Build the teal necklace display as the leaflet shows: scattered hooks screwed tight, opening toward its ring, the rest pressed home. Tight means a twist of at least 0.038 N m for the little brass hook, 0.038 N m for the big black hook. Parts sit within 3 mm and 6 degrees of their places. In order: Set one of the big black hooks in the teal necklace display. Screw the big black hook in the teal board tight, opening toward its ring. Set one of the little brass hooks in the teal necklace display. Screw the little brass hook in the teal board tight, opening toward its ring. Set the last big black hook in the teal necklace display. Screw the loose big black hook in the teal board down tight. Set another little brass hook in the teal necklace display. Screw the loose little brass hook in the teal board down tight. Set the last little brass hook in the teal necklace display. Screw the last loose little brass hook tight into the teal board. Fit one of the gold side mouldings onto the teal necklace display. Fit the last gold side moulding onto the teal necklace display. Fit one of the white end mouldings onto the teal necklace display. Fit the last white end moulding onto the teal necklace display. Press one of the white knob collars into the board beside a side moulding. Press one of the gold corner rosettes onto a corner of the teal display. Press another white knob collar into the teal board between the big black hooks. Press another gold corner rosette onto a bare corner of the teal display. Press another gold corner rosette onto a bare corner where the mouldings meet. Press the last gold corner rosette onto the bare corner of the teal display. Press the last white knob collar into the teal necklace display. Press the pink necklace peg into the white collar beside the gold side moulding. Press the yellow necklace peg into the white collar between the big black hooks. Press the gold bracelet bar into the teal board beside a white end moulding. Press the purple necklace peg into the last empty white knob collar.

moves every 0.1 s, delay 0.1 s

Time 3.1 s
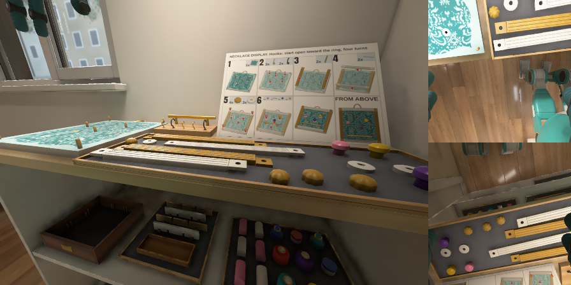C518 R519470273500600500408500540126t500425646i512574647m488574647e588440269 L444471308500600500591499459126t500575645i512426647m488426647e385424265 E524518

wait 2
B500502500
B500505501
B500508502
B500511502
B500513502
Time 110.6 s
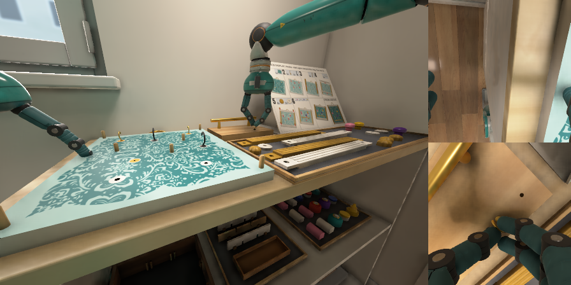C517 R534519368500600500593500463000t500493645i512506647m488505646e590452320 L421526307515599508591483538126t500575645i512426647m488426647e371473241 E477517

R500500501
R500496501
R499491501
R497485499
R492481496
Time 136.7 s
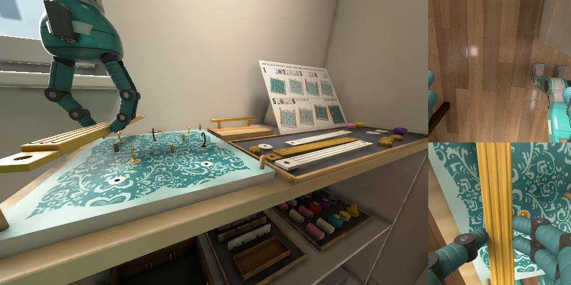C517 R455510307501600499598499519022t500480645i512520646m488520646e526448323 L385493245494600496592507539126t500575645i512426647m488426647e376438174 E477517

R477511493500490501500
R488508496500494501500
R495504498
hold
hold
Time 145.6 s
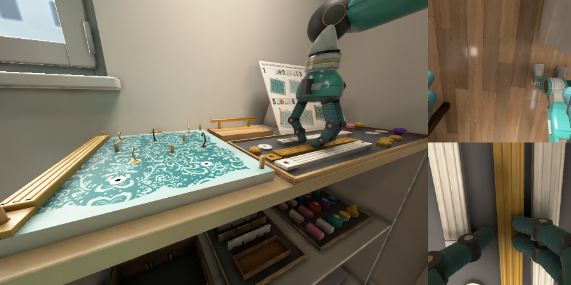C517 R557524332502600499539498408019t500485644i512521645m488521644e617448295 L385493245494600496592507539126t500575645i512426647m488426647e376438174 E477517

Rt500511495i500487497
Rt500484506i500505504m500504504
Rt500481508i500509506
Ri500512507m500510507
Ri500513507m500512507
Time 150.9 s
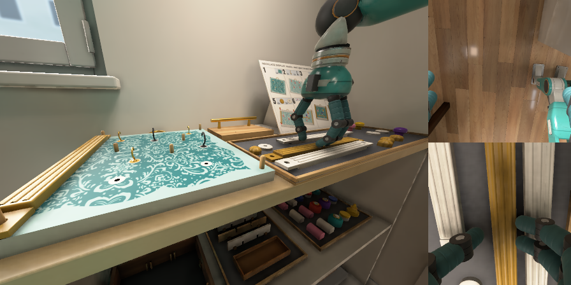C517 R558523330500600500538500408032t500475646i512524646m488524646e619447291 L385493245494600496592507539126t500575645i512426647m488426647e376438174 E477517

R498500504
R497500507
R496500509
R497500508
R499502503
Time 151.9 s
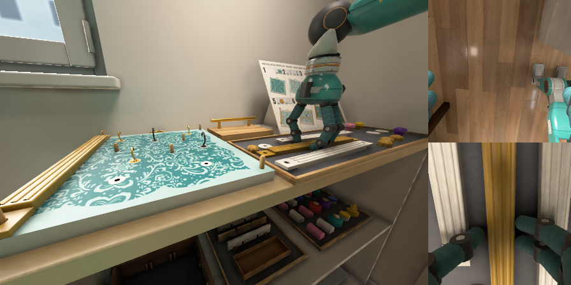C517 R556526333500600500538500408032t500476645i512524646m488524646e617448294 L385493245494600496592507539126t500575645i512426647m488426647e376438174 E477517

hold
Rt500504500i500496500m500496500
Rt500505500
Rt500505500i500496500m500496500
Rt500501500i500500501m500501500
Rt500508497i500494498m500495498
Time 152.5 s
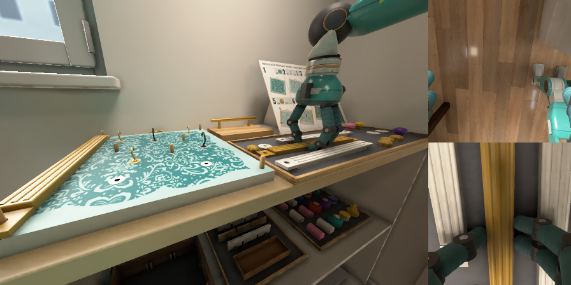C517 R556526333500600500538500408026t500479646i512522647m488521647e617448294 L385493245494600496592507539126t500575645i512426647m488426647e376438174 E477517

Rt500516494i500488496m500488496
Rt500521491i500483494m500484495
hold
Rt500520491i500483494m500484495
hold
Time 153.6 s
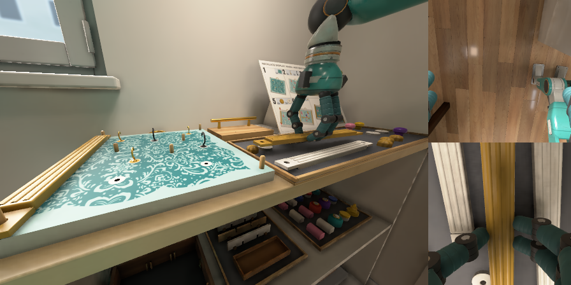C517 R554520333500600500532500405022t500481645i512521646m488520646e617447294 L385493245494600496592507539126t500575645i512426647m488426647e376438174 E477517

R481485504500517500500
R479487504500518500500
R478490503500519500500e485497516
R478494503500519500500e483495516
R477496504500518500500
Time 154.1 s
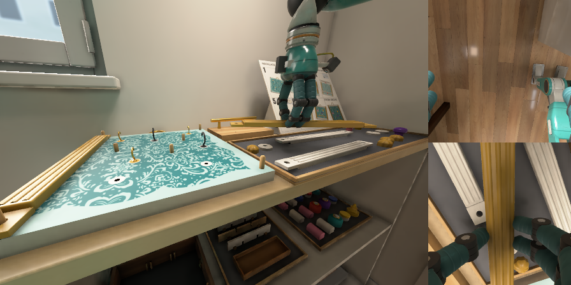C517 R543513335500600500498500400022t500481645i512521646m488520646e611446301 L385493245494600496592507539126t500575645i512426647m488426647e376438174 E477517

R476498504500518500500
R475499504500518501500
R475500504500518501500
R475500504500519500500
R475500504500519500500
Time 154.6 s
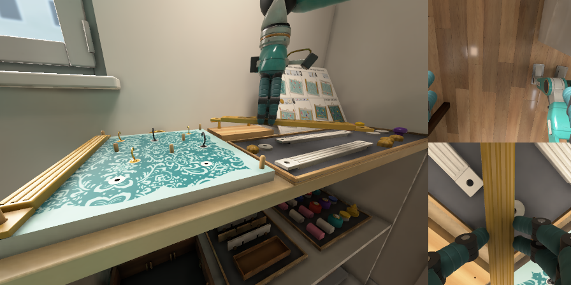C517 R530512338500600500464500407022t500481645i512521646m488520646e601445311 L385493245494600496592507539126t500575645i512426647m488426647e376438174 E477517

R475500504500518500500
R475500504500518500500
R475500504500519501500
R475500504500519501500e478496510
R475500504500518500500
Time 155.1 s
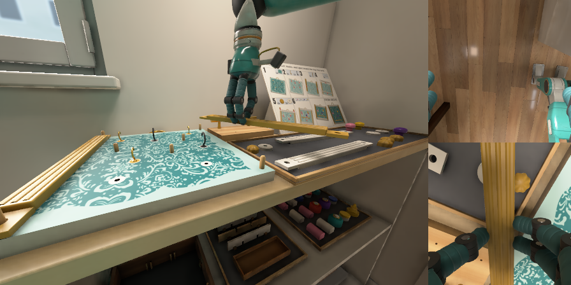C517 R516512340500600499434500425022t500481645i512521646m488520646e589445318 L385493245494600496592507539126t500575645i512426647m488426647e376438174 E477517

R475500504501518500500
R476502503500518500500
R478504503500518501500
R480506503500516501500
R486506503500512500500
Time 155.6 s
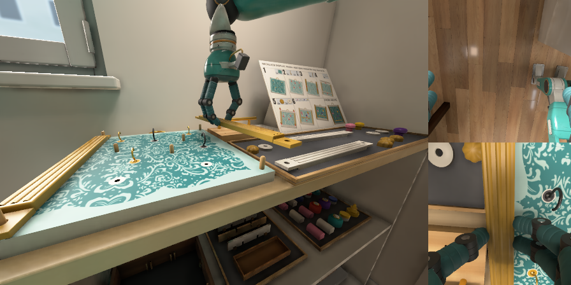C517 R503514342500600500413500452022t500481645i512521646m488520646e577445323 L385493245494600496592507539126t500575645i512426647m488426647e376438174 E477517

R492505502500508500500
R496503500500504500500
hold
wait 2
R501500501
R501503502499499501500
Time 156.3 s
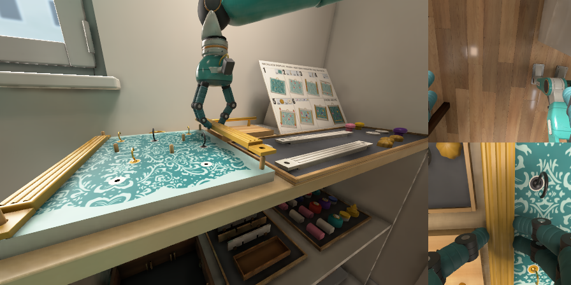C517 R500515343500600500408500461022t500481645i512521646m488520646e572446325 L385493245494600496592507539126t500575645i512426647m488426647e376438174 E477517

R501505502498499502500
R501505501
R500505500
R500506500500499500500
R501506500
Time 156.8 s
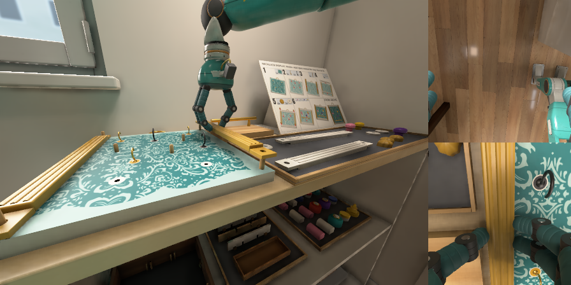C517 R500518343498600498408497460022t500481645i512521646m488520646e573447325 L385493245494600496592507539126t500575645i512426647m488426647e376438174 E477517

R501505500
R501505500
R501506501
R501506501
R501506500t500519492i500482493
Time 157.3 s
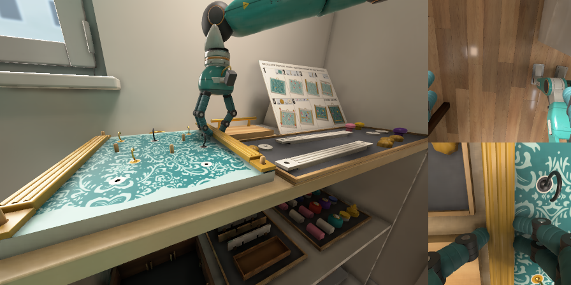C517 R501521343498600498409497459022t500481645i512521646m488520646e573449325 L385493245494600496592507539126t500575645i512426647m488426647e376438174 E477517

R501506500
R501506500
R501504500
hold
hold
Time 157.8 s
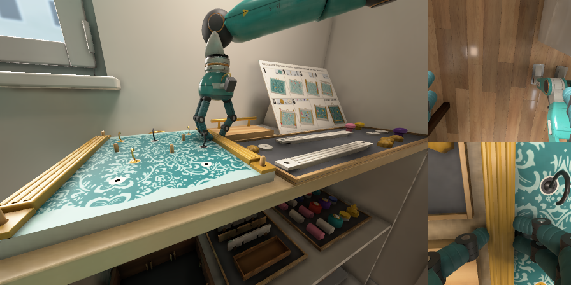C517 R501523343498600498409497459022t500481645i512521646m488520646e573450326 L385493245494600496592507539126t500575645i512426647m488426647e376438174 E477517

Rt500517493i500484494m500485495
R501500501t500508497i500492498m500493498
R501498501t500499500i500501500m500501500
R501496501t500498500i500502500m500502500
R501489500t500497500i500502500m500502500
R503483499500497500500
R513482495500489500500t500498500e512490494
R525484491500480500500t500498500e524491490
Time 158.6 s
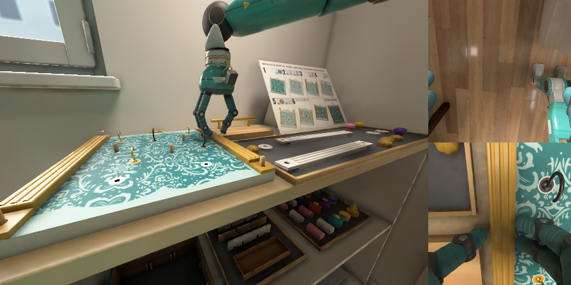C517 R501519343498600498409498458028t500478645i512523647m488523646e574448325 L385493245494600496592507539126t500575645i512426647m488426647e376438174 E477517

R534490487500474499500t500498500e532494487
R538496486500472499500
R540499486500471500500
R540500485500471500500
R540500485500471499500
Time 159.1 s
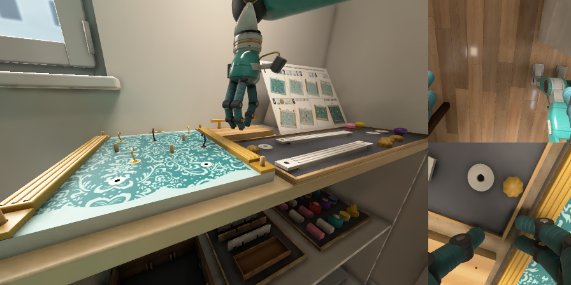C517 R519515336499600498438498421031t500476645i512524647m488523646e591446317 L385493245494600496592507539126t500575645i512426647m488426647e376438174 E477517

R540500485500471499500
R540500485500471500500
R540500486500471500500m500501500
R540500486500471499500t500499500
R539501485500471499500
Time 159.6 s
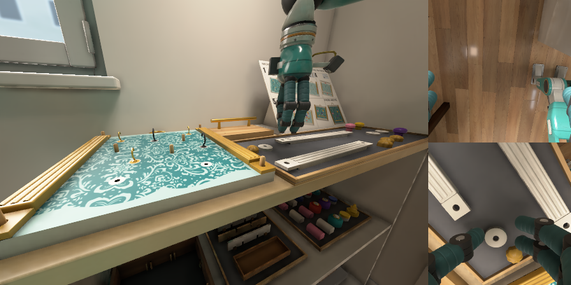C517 R541515328500600499489499401031t500476645i512524647m488523646e611446302 L385493245494600496592507539126t500575645i512426647m488426647e376438174 E477517

R537503486500472500500t500499501
R533505488500474500500
R525506491500480500500
R516506494500487500500e508504484
R507504498500493500500
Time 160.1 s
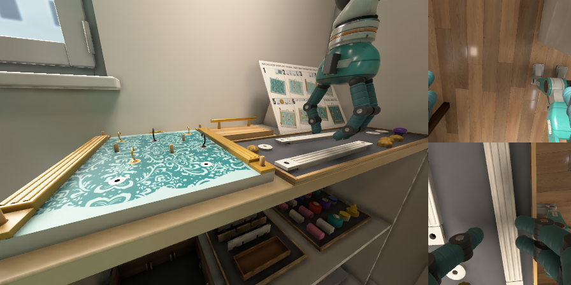C517 R560516321500600500536500407032t500475646i512524647m488524646e623446283 L385493245494600496592507539126t500575645i512426647m488426647e376438174 E477517

R502501500
hold
hold
R501506500
R503513501
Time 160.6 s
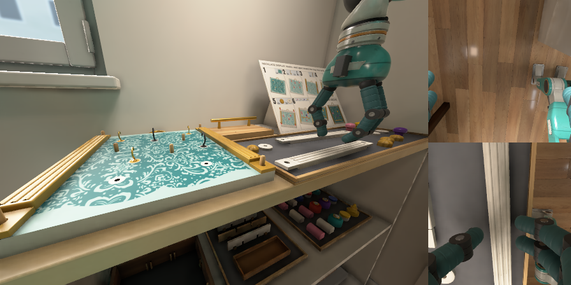C517 R562517320500600500542500409032t500475646i512524647m488524646e624447281 L385493245494600496592507539126t500575645i512426647m488426647e376438174 E477517

R502516501
R501516500
R500514500
R500510500
R500505500
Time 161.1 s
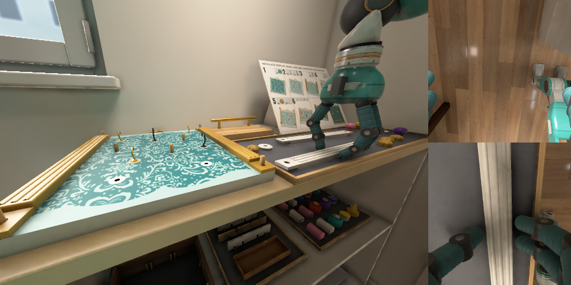C517 R562525321500600500542500409032t500475646i512524647m488524646e624447282 L385493245494600496592507539126t500575645i512426647m488426647e376438174 E477517

hold
hold
Rt500505500i500496500m500496500
Rt500506500i500495500
Ri500495500m500495500
Rt500502499i500499500m500499500
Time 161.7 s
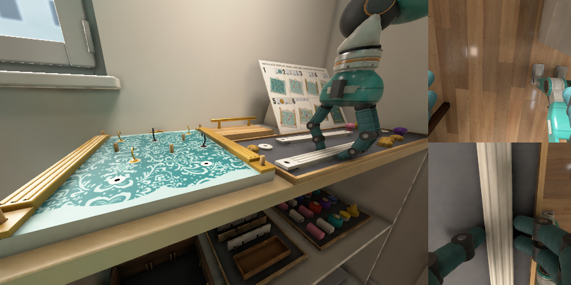C517 R562526321500600500542500409027t500478646i512521647m488522646e623447283 L385493245494600496592507539126t500575645i512426647m488426647e376438174 E477517

Rt500509497i500494498m500495499
Rt500516493i500488495m500489496
Rt500519492i500486495m500486495
Ri500486495
Rt500519492i500484495m500485495
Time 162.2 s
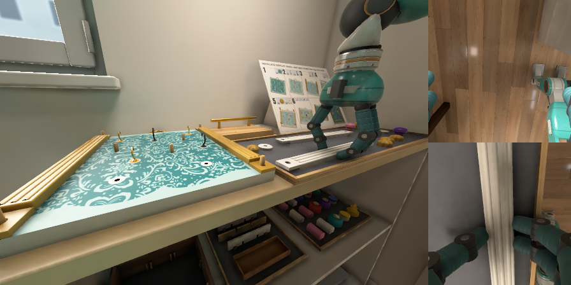C517 R562526321500600500542500409023t500480645i512520646m488520646e624447283 L385493245494600496592507539126t500575645i512426647m488426647e376438174 E477517

Rt500520492i500483494m500484494
hold
R500499500
R500492500
R498483500
R492471503
R483464506500501500500
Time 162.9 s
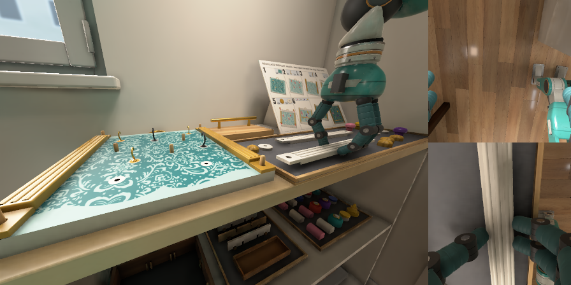C517 R562523321500600500542500409022t500481645i512520646m488520646e624447282 L385493245494600496592507539126t500575645i512426647m488426647e376438174 E477517

R468471511
R455484516
R449493519
R448498518e458496546
R448500518500501500500
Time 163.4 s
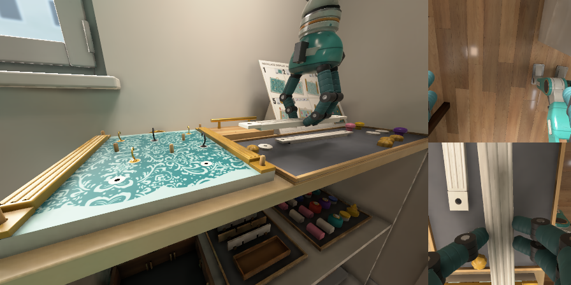C517 R547510326500600500541500409022t500481645i512520646m488520646e613446299 L385493245494600496592507539126t500575645i512426647m488426647e376438174 E477517

R449500518
R449501518t500519493m500485495
R449500518
R449500518
R449500518e450500519
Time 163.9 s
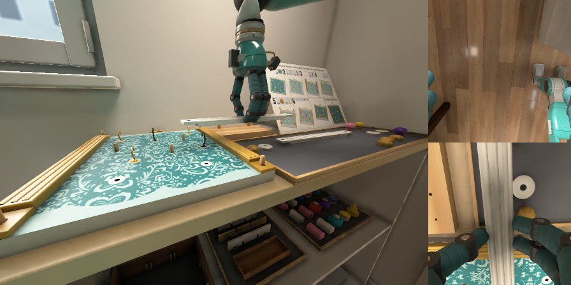C517 R516510338501600499540499408022t500481645i512520646m488520646e587445319 L385493245494600496592507539126t500575645i512426647m488426647e376438174 E477517

R449500518501501501500t500518493i500485495m500486495
R449500518t500517493
R449500518t500516493i500486495m500487495
R449500519t500516494m500487496
R449500519
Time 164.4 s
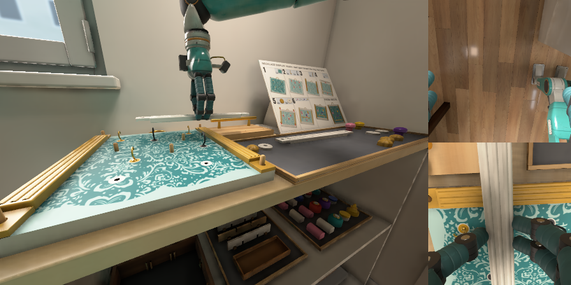C517 R490510347501600499539499408023t500480645i512520646m488520646e559447328 L385493245494600496592507539126t500575645i512426647m488426647e376438174 E477517

R449502518
R451506517501501500500
R457510516
R470514511
R483514507
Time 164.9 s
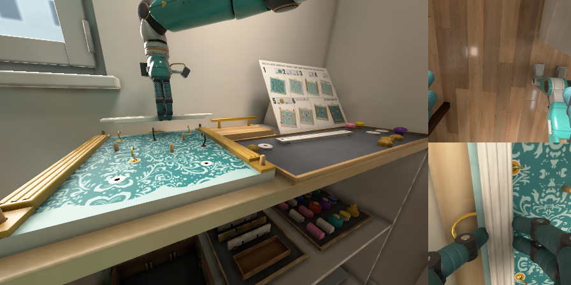C517 R461513358501600499538499408023t500480645i512520646m488520646e528453325 L385493245494600496592507539126t500575645i512426647m488426647e376438174 E477517

R493509504
hold
hold
hold
hold
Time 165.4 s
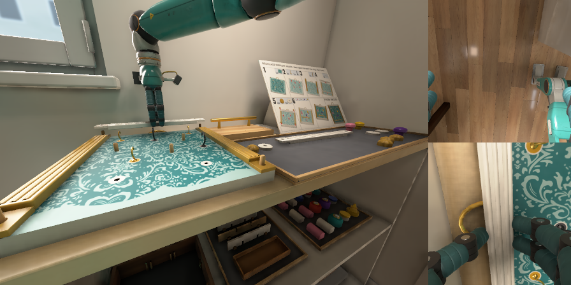C517 R456517359501600500539500408023t500480645i512520646m488520646e521456323 L385493245494600496592507539126t500575645i512426647m488426647e376438174 E477517

hold
R500502500499500500500
R500504499498500500500
R499506499
R500506500
R500506500
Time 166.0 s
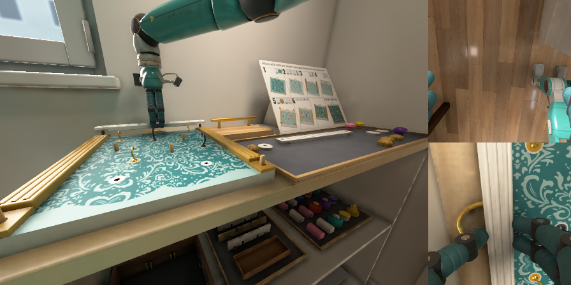C517 R456518359500600498539498408023t500480645i512520646m488520646e521457323 L385493245494600496592507539126t500575645i512426647m488426647e376438174 E477517

R500505500
R500505501
R500506501
R500506501
R500506501
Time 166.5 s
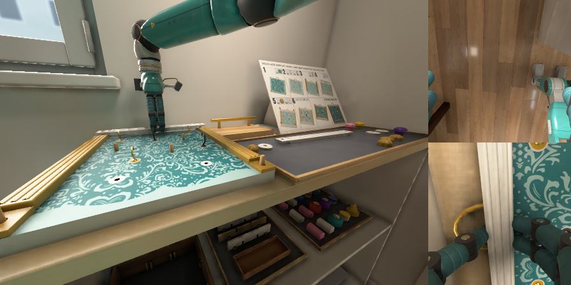C517 R456522359500600498539498408023t500480645i512520646m488520646e521459324 L385493245494600496592507539126t500575645i512426647m488426647e376438174 E477517

R500504500
R500503500
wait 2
R500501501t500509497i500492498m500493498
R500500501t500501500i500499500m500499500
R500499501t500499500i500501500m500501500
R500497500t500497500i500502500m500502500
R500490500t500497500i500502500m500502500
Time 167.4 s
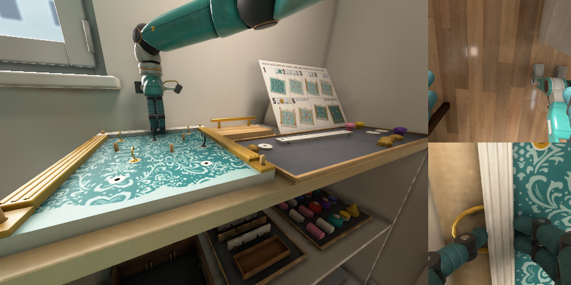C517 R456523360500600498539498408025t500479646i512522647m488522647e521460324 L385493245494600496592507539126t500575645i512426647m488426647e376438174 E477517

R504483500
R519481499t500498500
R536484499
R551491499500501500500
R560496498t500499500e565487510
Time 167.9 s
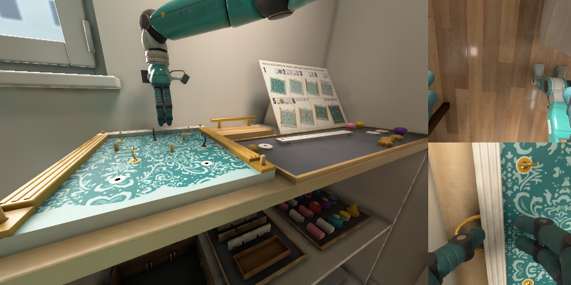C517 R464515359501600499539499408030t500476646i512523647m488523647e531454326 L385493245494600496592507539126t500575645i512426647m488426647e376438174 E477517

R563499498e564490504
R564500498e563494499
R564502498499501500500e560495494
R564500498
R564499498
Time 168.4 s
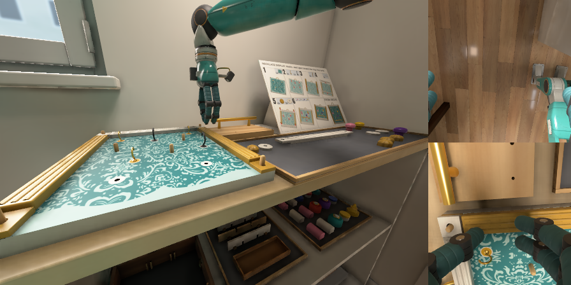C517 R498515358500600499537499407031t500475646i512523647m488523647e566449327 L385493245494600496592507539126t500575645i512426647m488426647e376438174 E477517

R563499498
R563500498500501499500
R564500498
R564500498
R563500498
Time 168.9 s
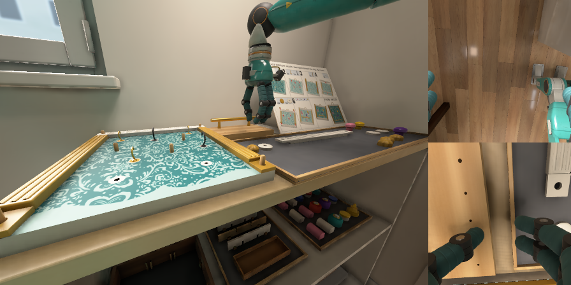C517 R533514356500600500536500407031t500475646i512523647m488523647e595448315 L385493245494600496592507539126t500575645i512426647m488426647e376438174 E477517

R563501498
R562501498500501500500
R557503498
R549505498
R536506499
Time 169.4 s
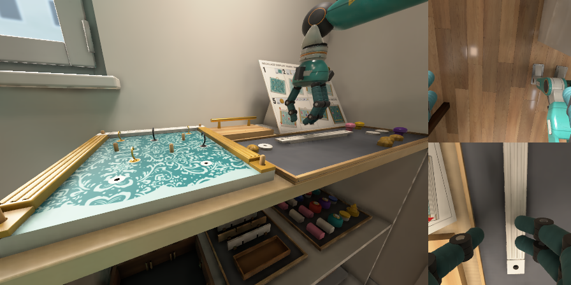C517 R567515355499600500535500406031t500475646i512523647m488523647e614448298 L385493245494600496592507539126t500575645i512426647m488426647e376438174 E477517

R522506500
R510505500
hold
R500500500
hold
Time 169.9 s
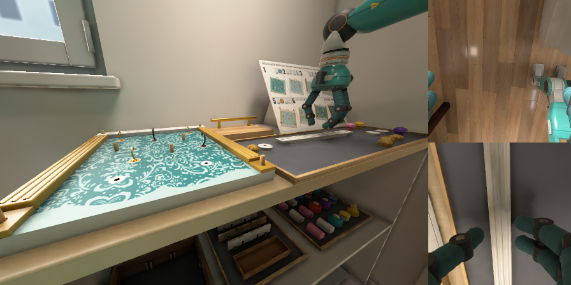C517 R578517355500600500535500406031t500475646i512523647m488523647e618447292 L385493245494600496592507539126t500575645i512426647m488426647e376438174 E477517

R500501500
R500506500500501500500
R500512499
R501515499
R501515500
R500513500
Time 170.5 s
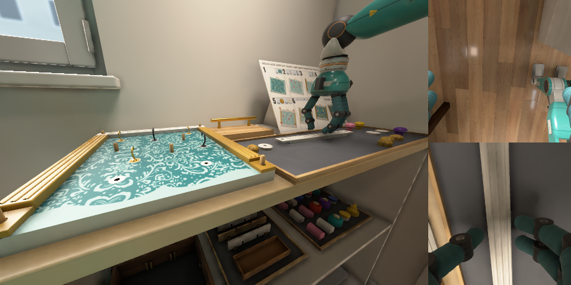C517 R578522354500600499534500406031t500475646i512523647m488523647e618448293 L385493245494600496592507539126t500575645i512426647m488426647e376438174 E477517

R500510500
R500505500
hold
hold
Rt500505500i500495500m500495500
hold
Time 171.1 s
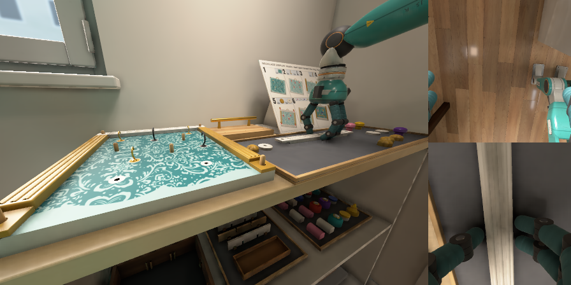C517 R578526354500600499534500406031t500475646i512523647m488523647e618449294 L385493245494600496592507539126t500575645i512426647m488426647e376438174 E477517

Rt500505500i500495500m500495500
Rt500506498i500495499m500496499
Rt500513494i500490496m500490496
Rt500518492i500487495m500487495
Rt500515494m500488496
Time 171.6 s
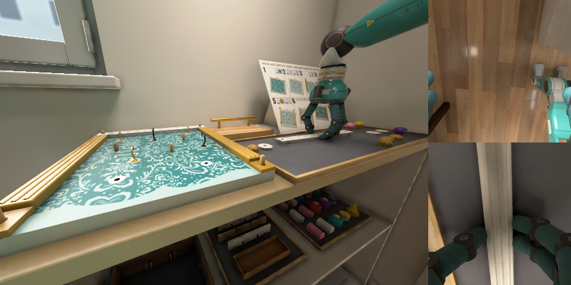C517 R578526354500600500534500406024t500479645i512520647m488520647e618448294 L385493245494600496592507539126t500575645i512426647m488426647e376438174 E477517

Rt500518493i500486495m500486495
Rt500519492i500484494m500484494
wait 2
R500493499t500520492
R498484498
R488476492
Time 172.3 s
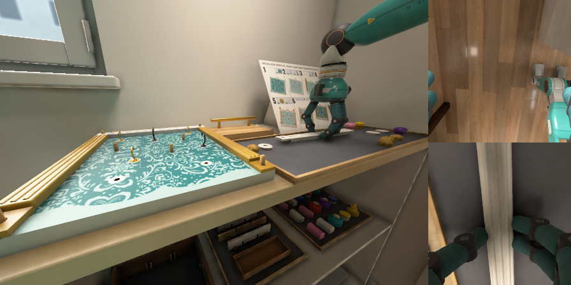C517 R578524354500600500534500406022t500480645i512519646m488519646e618448293 L385493245494600496592507539126t500575645i512426647m488426647e376438174 E477517

R477473484
R467479476500500499500
R461488471
R458495469500499500500
R457498469
